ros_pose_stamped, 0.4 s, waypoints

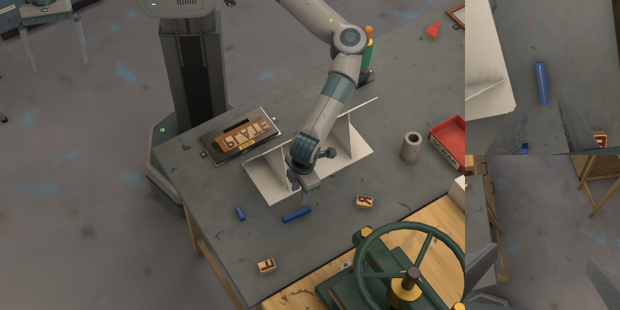R 489 -277 1400, 52 9 -85, 17 -98 0, 128. L 683 394 998, -1 -1 -100, 89 45 -1, 42. Base. Camera 1621 287 2682, -54 -5 -84, -2 100 -5
right_pose: {position: {x: 0.4888, y: -0.2768, z: 1.4000}, orientation: {x: -0.957, y: -0.084, z: -0.275, w: 0.024}}
right_gripper: {position: 0.1280}
left_pose: {position: {x: 0.6829, y: 0.3942, z: 0.9981}, orientation: {x: 0.526, y: 0.851, z: -0.006, w: 0.000}}
left_gripper: {position: 0.0419}
base: {forward: 0.0000, left: 0.0000, turn_left: 0.000}

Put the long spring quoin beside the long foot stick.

right_pose: {position: {x: 0.4888, y: -0.2769, z: 1.4000}, orientation: {x: -0.957, y: -0.084, z: -0.276, w: 0.024}}
left_pose: {position: {x: 0.6826, y: 0.3937, z: 0.9154}, orientation: {x: 0.529, y: 0.849, z: 0.000, w: 0.002}}
base: {forward: 0.0000, left: -0.0002, turn_left: 0.000}
